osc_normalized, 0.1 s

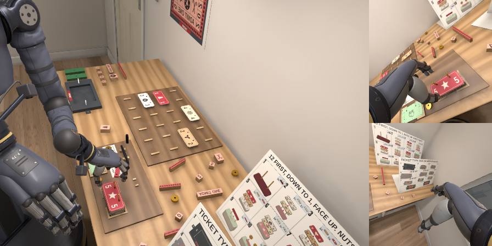R 572 -214 407, 0 0 -100, 100 0 0, 96, tips 15 -12 123, 21 106 124, 4 106 125, -13 107 122, -28 104 102. L 480 84 97, 3 0 -100, -68 -73 -2, 61, tips 15 -9 124, 24 -85 125, 6 -85 126, -10 -40 66, -21 -39 59. Base. Camera 880 -425 882, -24 73 -64, 92 39 10

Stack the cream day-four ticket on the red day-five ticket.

[0.000, 0.000, 0.000, 0.000, 0.000, 0.000, -1.00, 0.000, 0.000, 0.000, 0.000, 0.000, 0.000, 0.000, 0.000, 0.000, 0.000, 0.000, 0.000, 0.000, 0.000, 0.000, 0.008, 0.116, 0.048, 0.000, 0.000, 0.000, -0.27, 0.000, 0.000, 0.000, 0.000, 0.000, 0.000, 0.000, 0.000, 0.000, 0.000, 0.000, 0.000, 0.000, 0.000, 0.000, 0.000, 0.000, 0.000]
